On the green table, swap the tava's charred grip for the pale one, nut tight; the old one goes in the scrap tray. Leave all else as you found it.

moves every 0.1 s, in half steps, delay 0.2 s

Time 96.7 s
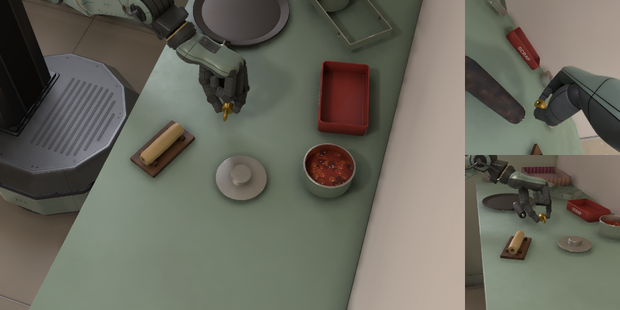C558 R498767443512588455594474476009t520536648i521574650m508554576r486551568e402753522

R510528499503500514500
R503528500503498508500
R500524500503498506500t502512497i502488497
R501520499501500504500t502510497i502490497
R500514500500500503500t501505499i500494499m500500499
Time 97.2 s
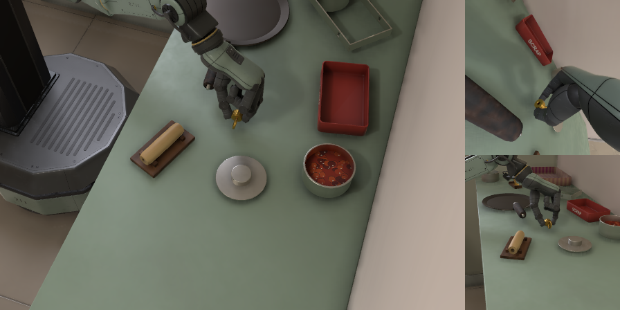C558 R503772442493592461597497474009t520536648i521574650m508554576r486551568e412746517

Ri500494498
hold
Rm500500501
hold
hold
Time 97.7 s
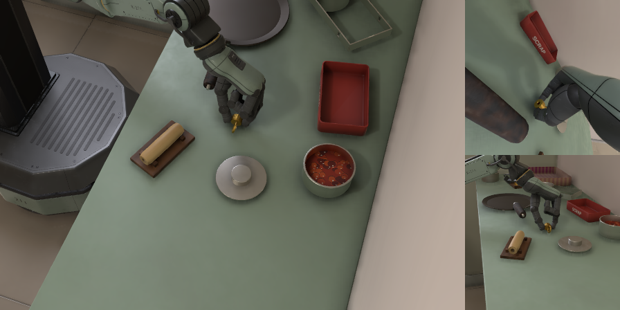C558 R503776442490592462597500475010t520535648i521574650m508554575r486551568e413746517

Rt500503499i500497499
R501498501t500499500i500499500m500500499
Ri500501500
hold
R500488500499500499500t500499500i500501500
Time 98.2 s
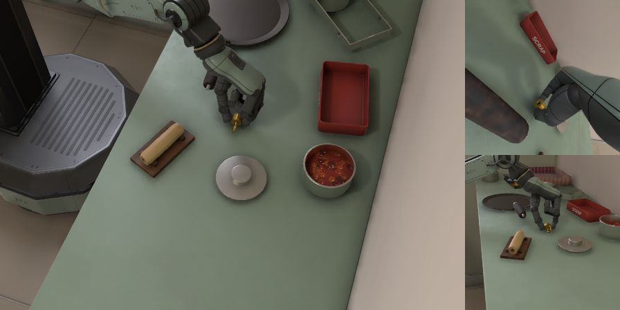C558 R503776442490592462597500475011t520534648i521575650m508554576r486551568e413746517

R500474500499500496500i500501500
R499454501497502494500t500495500i499505500m500500501r500500501
R496438507494502491500t500492500i499510500m500501505r500498505
R487436524493502487500i499509500m500497506r501499506
R477446545493502482500t500497500m500498509r501499506
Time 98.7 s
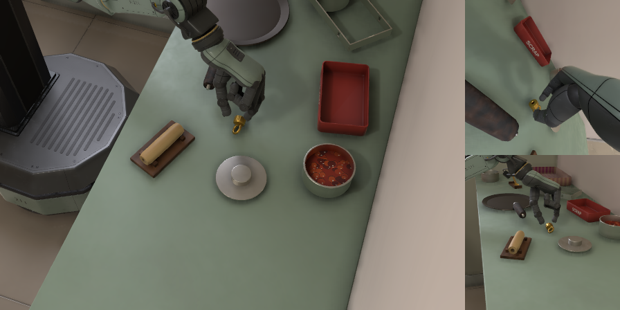C558 R503768442493591460597496474017t520531648i520579650m508554576r486551568e413746517

R469468568489502477500m500500507r500499506
R462490583487502476500m500500503r500499505
R457504590489504477500m500500503r500499504
R459508589489504477500m500500503
R460512582487502476500
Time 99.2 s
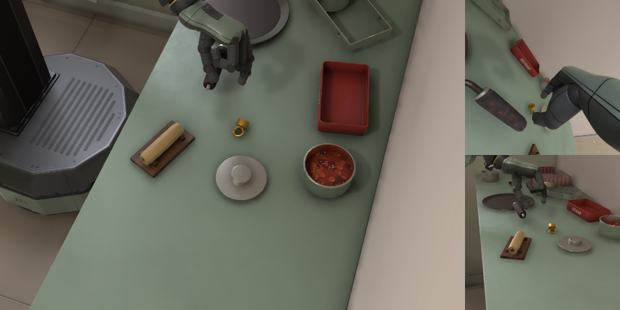C558 R497758458510587451593474474025t519526648i520587650m508553586r486549578e401755529

R464516569487502476500m500500502
R479524538487504473500
R493534510486504472500
R500540492486502472500
R501538487485502473500
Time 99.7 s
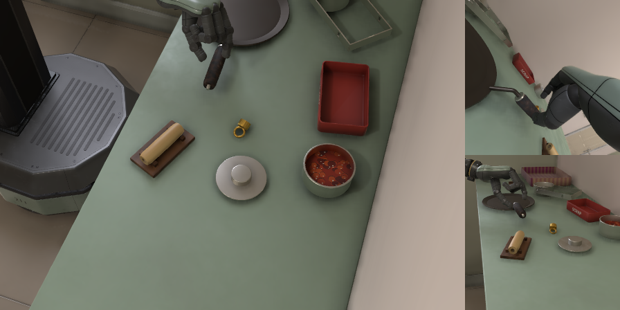C558 R489762474528575441583450476025t519526648i520587650m508552589r487548579e376763546

R503528489489502480500
R503520494493500487500
R500510497496500493500
hold
R500500500
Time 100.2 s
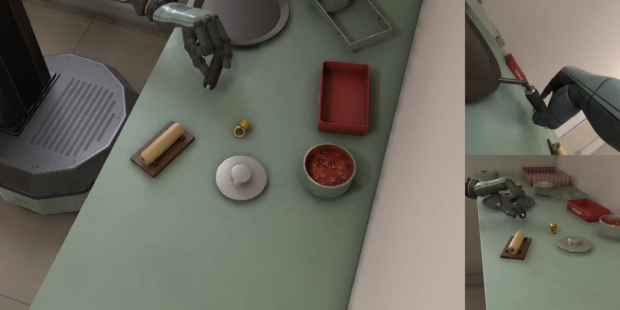C558 R490769472540563433572433481024t519526648i520587650m508552589r487548579e367763551

hold
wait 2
Rt500503500i500496500
Rt500504500i500495500
Rt500504500i500495500
Rt500503500i501495500
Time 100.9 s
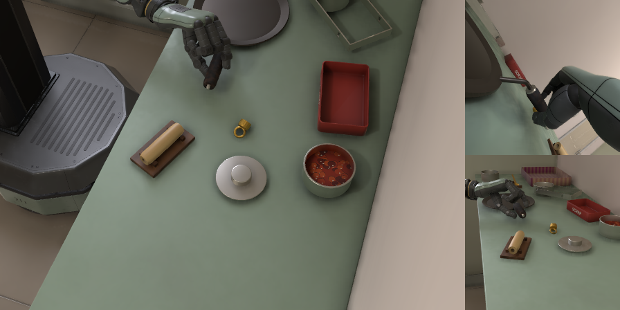C558 R490769472540562433572433481023t520527648i520586650m508552589r487548579e367763551

Rt500503500i501495500
Rt500503500i501495500
Rt500504500i500495500
R500500497t500499500i500495500
R497500489t500502499i500497499
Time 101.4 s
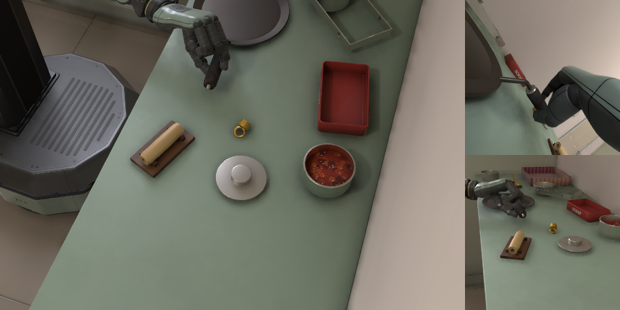C558 R490769472540562433572433481014t520532649i521577650m508552589r487548579e367763551

R494500477t500510498i501491497m500500498r500500498
R492500463t501518496i502486495m500500496r500500496
R489500452t501519495i502485495
R487500448i503484495m500500496r500500496
R486498446m500500496r500500497
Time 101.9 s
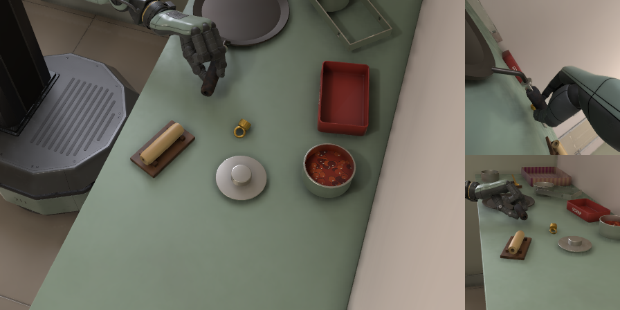C558 R489769465540562433572433481011t520533648i521574650m508552586r487548577e368763550

R486498446m500500496r500500497
R485500448m500500496r500501497
R486498446
R487498450t502517496m500500496r500501497
R489500460
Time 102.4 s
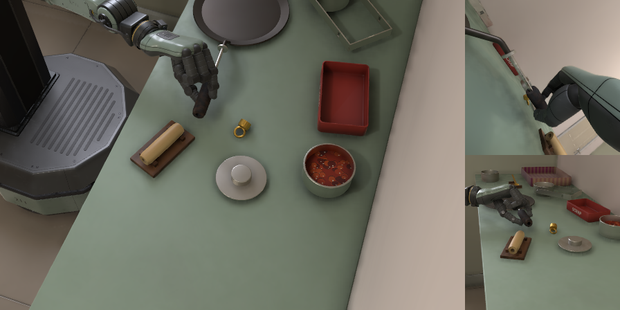C558 R485769451540562433572433481011t519534648i522575650m508553580r487549571e372763547

R492498472m500501497r500501498
R497488486500500503500
R503476497500496503500m500501499r500502498
R516462501499492507500
R531454503497490508500
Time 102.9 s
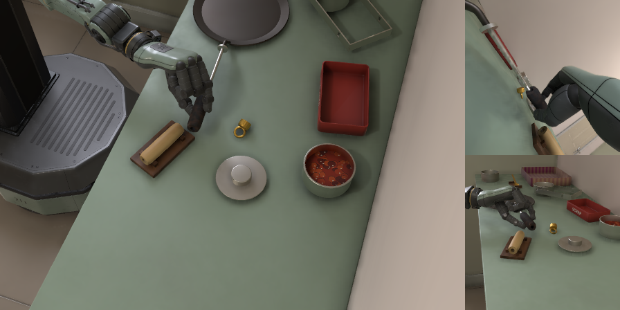C558 R483767443540563433573434481012t520533648i522575650m508554576r487551568e375762543

R558464507496486510500
R582476512494482511500
R595484516494480514500
R600488516494478514500
R600492516496478516500
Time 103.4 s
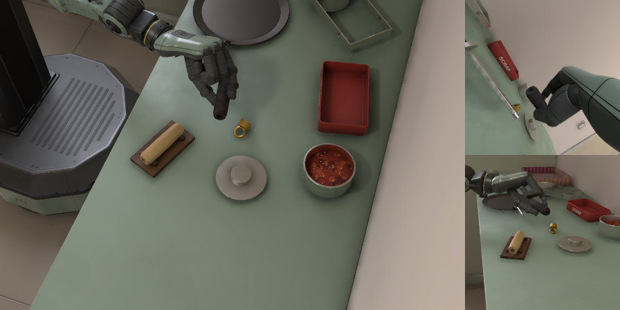C558 R498758444542564436580441494012t520533648i522575650m508554576r487552567e384761536

R600494516496478518500
R599496514497478520500
R600500513499478521500
R599504514501478524500
R593506514500478525500
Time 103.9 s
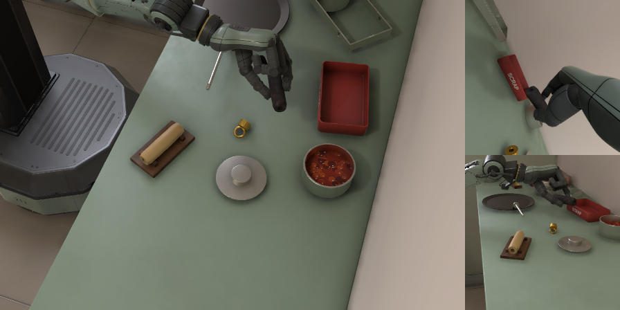C558 R523757448543568441588454511012t520533648i522575650m508554576r487552567e404752523

R586506513501480524500
R578506510503482523500
R569506510501482521500
R562506509501484518500
R552506507501488516500t503518495
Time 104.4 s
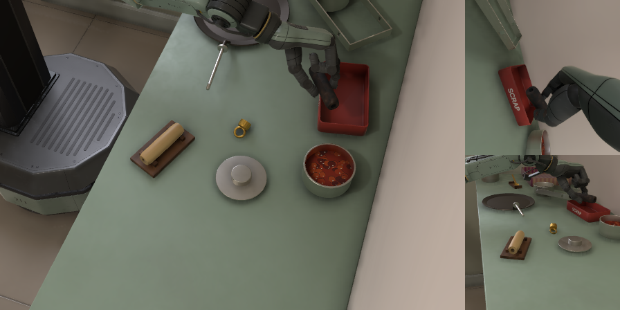C558 R549759451536579450593476530012t520533648i522575650m508554576r487552567e427734513

R537504506501492510500
R521504504503496506500
R507500501500498503500
hold
hold
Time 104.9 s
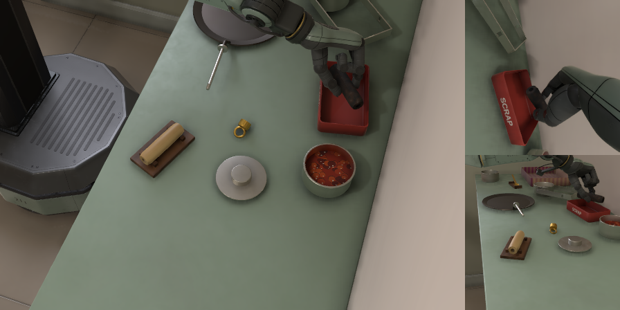C558 R560761453531583454592486537012t520534648i522575650m508554576r487552567e441717508

R500500500501500499500
hold
hold
R506512500499500501500
R511524503
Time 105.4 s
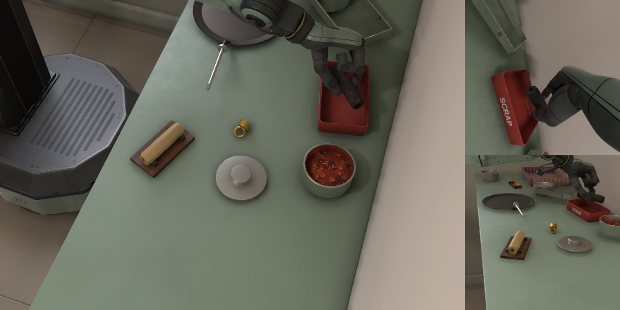C558 R560760453532583454592486537012t520534648i522575650m508554576r487552567e441717507

R513532504500500503500
R513538504
R508538503
R501536501
R500530500
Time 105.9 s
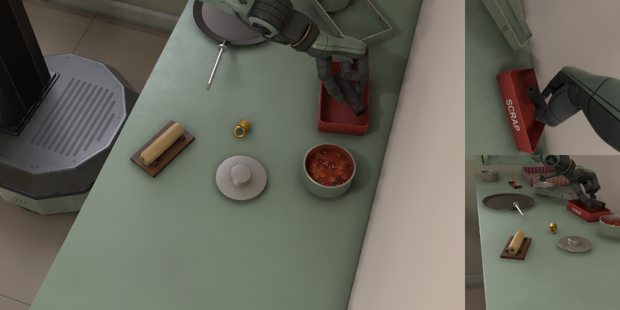C558 R562767453530583454592487537012t520534648i522575650m508554576r487552567e444712507

R500526500
R500514500
hold
hold
hold
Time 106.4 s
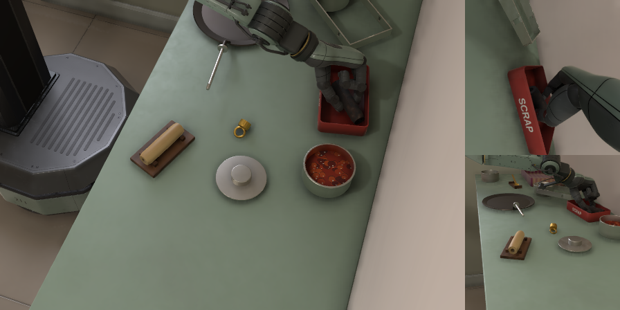C558 R563775453530583454592487537012t520534648i522575650m508554576r487552567e446707506

R499502501499500501500t502513497i501488497
Rt500504499i500496499
Rt500499500i501500500
R500498500i501500500
R500486500t501499500i500500499
R500472500t501499500i500500499
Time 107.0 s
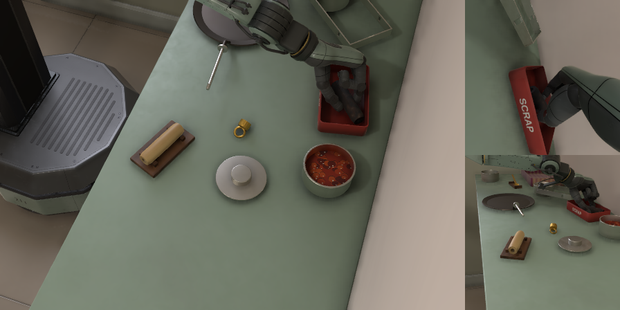C558 R563775454530583453592488537013t519533648i521576650m508554576r487552567e446708506

R500454500500502500500t500497500i499503500
R499448499500506500500
R486460497499510496500t500499500i499504500m500499506r500498505
R472478494497514494500t500501500m500499507r500496508
R462490493496516493500m500500507r500498509
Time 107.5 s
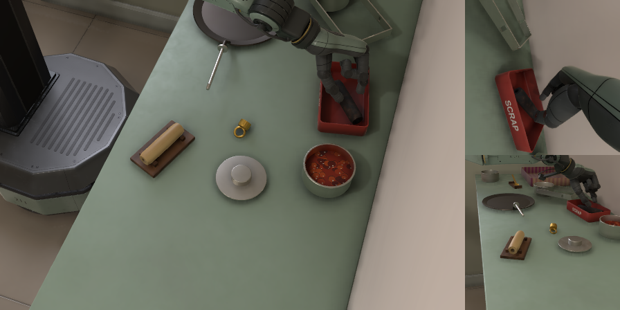C558 R562765453529583452593488535018t520529648i521579650m508554576r487552567e444712508

R453490490494518489500i499501500m500500503r500499507
R442494487493518487500m500500503
R435494486492518486500r500500502
R424492483492522483500m499500503r500500501
R412492480490526482500t499500500r500500501
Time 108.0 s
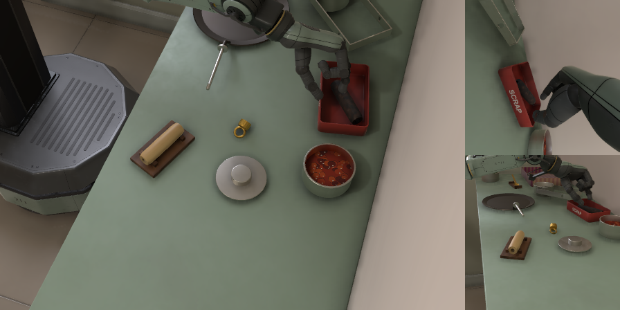C558 R549761451529578444596480521018t520530648i520582650m508553585r487548579e432731514

R405494479490528482500m500500503
R401494477493528484500
R400496476494530489500m500500502
R400498476497530494500
R402500476500530500500m500500501
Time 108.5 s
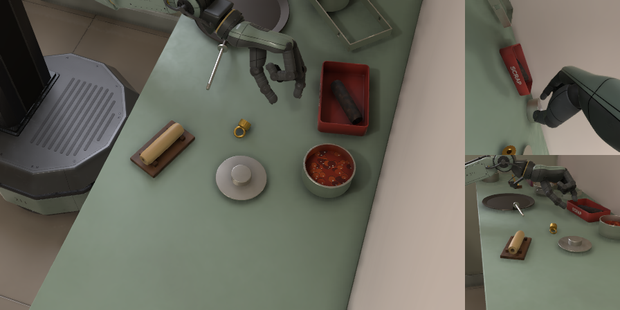C558 R524759445525569432594465500018t519530648i520582650m508552588r487548580e412749523

R404502474504532504500
R408506473507532510500
R411508473511530514500
R417508473514530517500
R422508476516528518500
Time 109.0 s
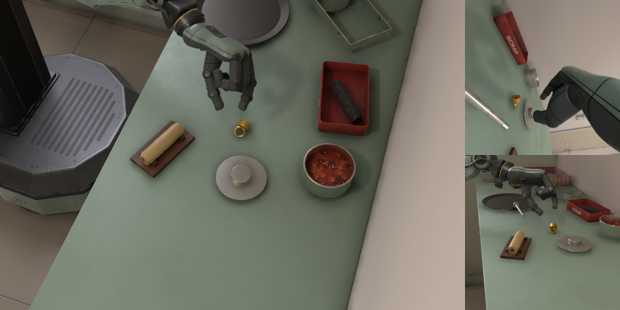C558 R497759439504572430591468472018t519530649i520582650m508552589r487548580e399755529

R424508477517526520500
R424510477517526520500
R431508479516526518500
R439508479514522517500
R455506483510516513500
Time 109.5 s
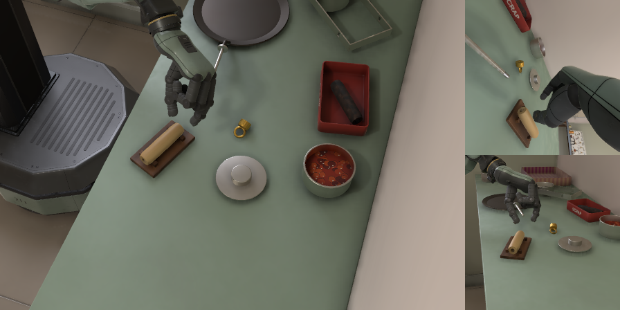C558 R474762434477580444584487447018t519530649i520582650m508552589r487548580e399755526

R470504490507510510500
R484502496503506506500
hold
hold
hold
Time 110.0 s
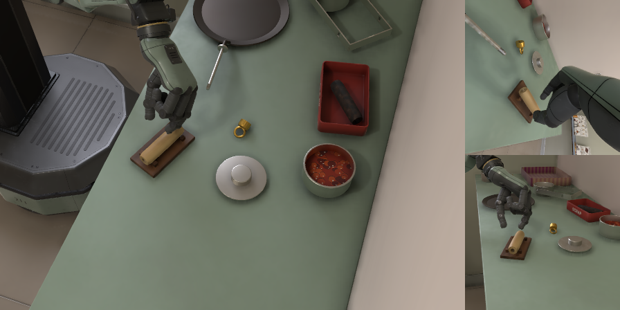C558 R464763431464581453578498438018t519530649i520582650m508552589r487548580e400754523

R506508494t500498500i500502500
R510516490t500495500i499504500
R511524486501498501500
R510530482
R503530483i500501500
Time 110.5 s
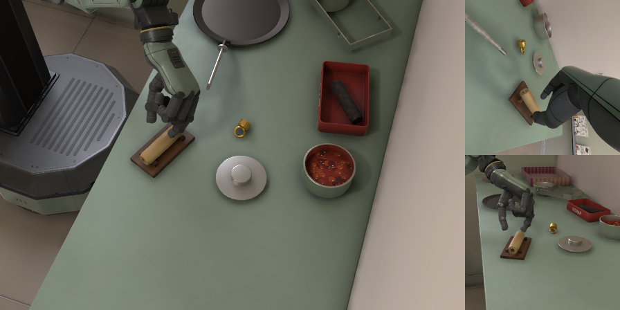C558 R466765430464581453578498438023t519527649i520585650m508552589r487548580e401753523

R497526486
R493522490
R493520493
hold
R499504499
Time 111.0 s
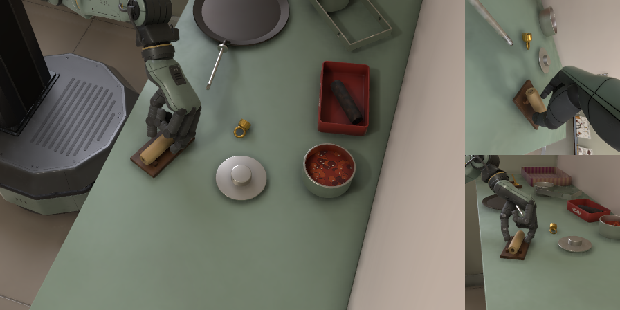C558 R465772426464581453579499438025t519525648i520586650m508552589r487548580e400753522

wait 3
Rt500503500i500497500
R501500501500502497500t500505500i500495500
hold
R500498500500500500500t500504500i500495500
R500498500t500503500i500495500
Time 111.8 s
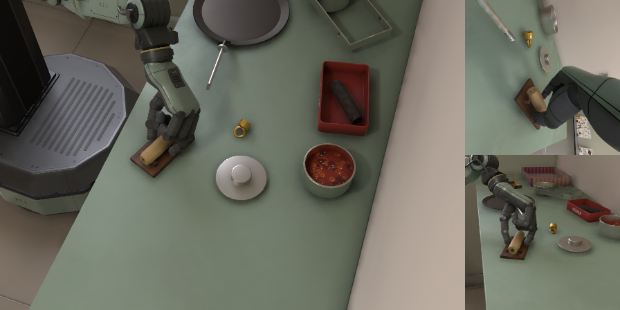C558 R465774425465581453578498438021t519528648i520584650m508552589r487548580e399754522

Rt500503500i500495500
Rt500504500i501495500
Rt500499500i500499500
R499490501t501505499i501494499m500500499r500500499
R501476501501498501500t501511497i501489496m500500496r500500496
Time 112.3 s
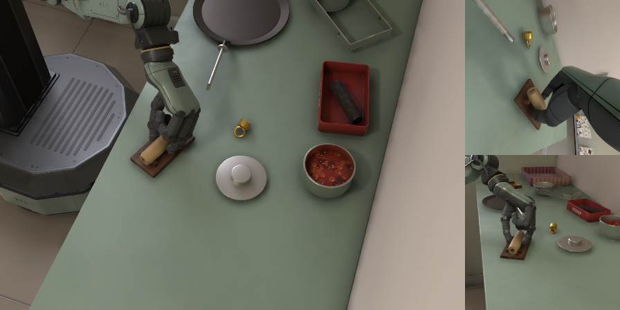C558 R465773425465581453578498438014t519532649i520578650m508552589r487548580e399753522

R507460504500494503500t501515496i502486495
R513452510501488504500m500500496r500500496
R524458521504482507500t500505499i500496499m500500496r500500497
R537470531506476511500t500502500i500499500m500500496r500500497
R544484538506474514500t499491503i498511504m500500506r500500506
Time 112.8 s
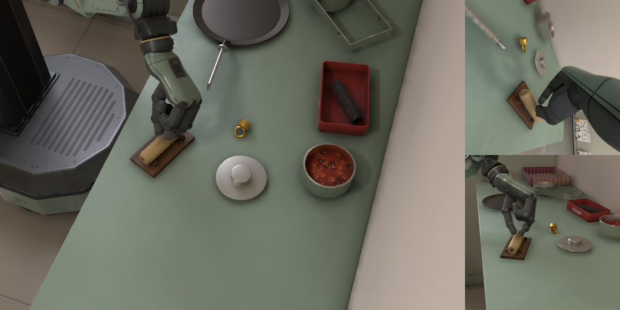C558 R467766427465581452581500442000t520545645i523564646m508552585r487548575e401752521

R547492538506472514500t499495503i498508504
R544496538506472511500t500498503i499505503r500500505
R527498524504484507500t500503501i500498501
Rt500505500i500495500
Rt500506500i501495500
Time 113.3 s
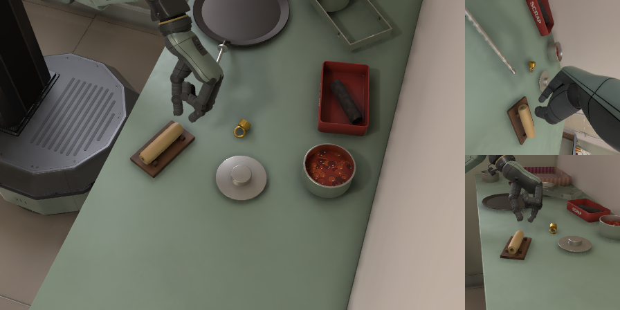C558 R478761436469579448592513464003t519541648i521572650m508552589r487548580e407749520

R500500500500500500500i501494500
Rt500499500i500498500
R497502497499504499500t500494500i499505500
R489504491499508496500t500490500i499510500
R480508486499514493500t500489500i499512500
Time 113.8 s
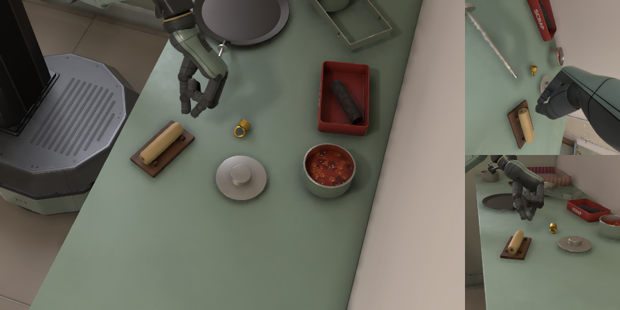C558 R480761437469579447593514466000t520547649i522565651m508553590r487548580e408749519

R472512480496522490500t500489500i499512500
R468514476494526489500t500489500i498511500
R465516476494526489500t500491500i499508500
R469516477494524489500
R473518479496522490500
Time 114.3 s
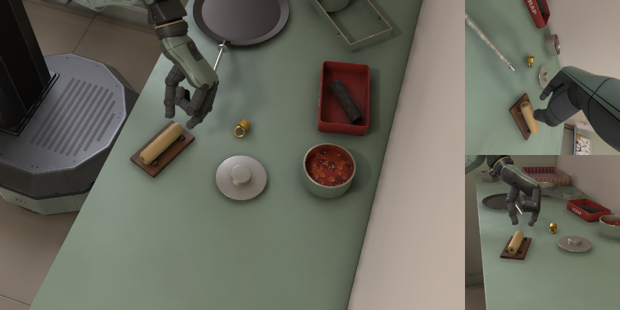C558 R475763434466580450588508453015t519532649i521580650m508553590r487548580e405751521

R479520482497514494500
R486520486497506497500
R490518490
R492518491
R494518491
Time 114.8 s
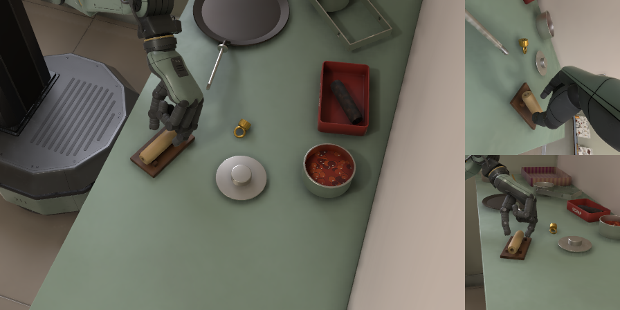C558 R467769428464581453578498438025t519525649i520586650m508553590r487548580e401753522

R494518491
R497512494
R499504499
hold
R500500500
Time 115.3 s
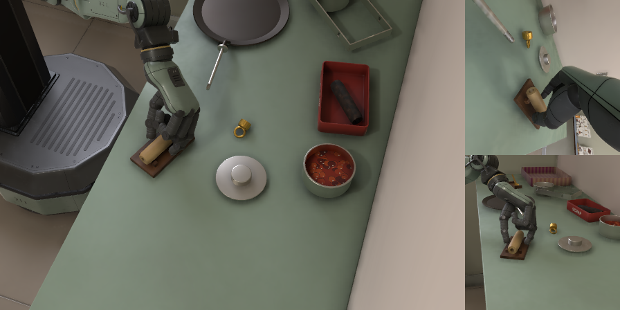C558 R465773425464581453578498438025t519525649i520586650m508553590r487548580e399754522

hold
R500500500
Rt500503500i500498500
Rt500506500i500494500
R499500501t500506500i500493500
Rt500505500i500493500
Rt500505500i501493500
